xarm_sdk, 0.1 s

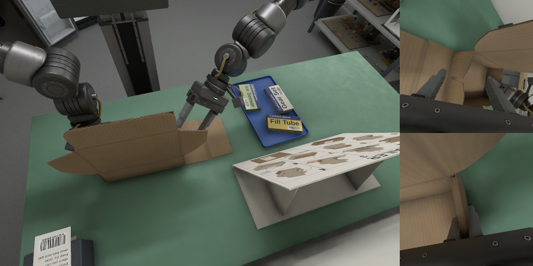R 578 -114 28, 41 -1 -91, 0 -100 2, 9. L 561 154 105, 43 -61 -66, 0 -74 68, 78. Base. Camera 872 77 629, -47 16 -87, 25 97 4
right.set_servo_cartesian([578.1, -113.7, 27.7, 179.0, -24.2, 0.5])
right.set_gripper_position(70)
left.set_servo_cartesian([561.1, 154.4, 104.6, 134.4, -18.5, 17.8])
left.set_gripper_position(602)
base.move(0.0, 0.0, 0.0)

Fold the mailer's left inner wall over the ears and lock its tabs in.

right.set_servo_cartesian([579.0, -113.9, 21.5, 177.9, -24.7, 0.8])
right.set_gripper_position(49)
left.set_servo_cartesian([564.0, 118.3, 95.4, 135.6, -18.8, 17.4])
